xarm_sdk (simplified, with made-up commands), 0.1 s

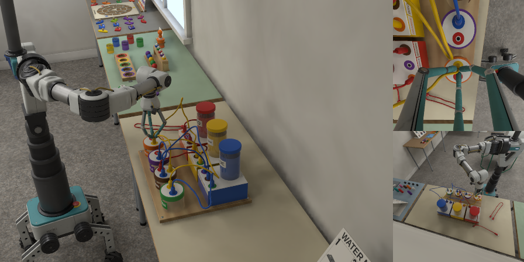R 459 -334 141, 0 1 -100, -78 62 0, 7, tips 0 -12 198, 7 4 198, -8 5 198. Base. Camera -43 -1940 1224, 34 77 -54, 91 -42 -3
arm.set_servo_cartesian([458.6, -333.8, 140.8, 179.7, 0.2, -128.3])
arm.set_gripper_position(33)
arm.move_thumb(0.0, -11.7, 198.3)
arm.move_index(7.1, 4.4, 198.1)
arm.move_middle(-7.7, 5.2, 198.4)
base.move(0.0, 0.0, 0.0)

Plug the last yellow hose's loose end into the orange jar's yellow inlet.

arm.set_servo_cartesian([459.2, -332.9, 156.8, 179.7, 0.2, -128.3])
arm.set_gripper_position(102)
arm.move_thumb(0.0, -18.0, 199.1)
arm.move_index(15.6, 8.6, 199.2)
arm.move_middle(-16.1, 9.4, 199.5)
base.move(0.0, 0.1, 0.0)
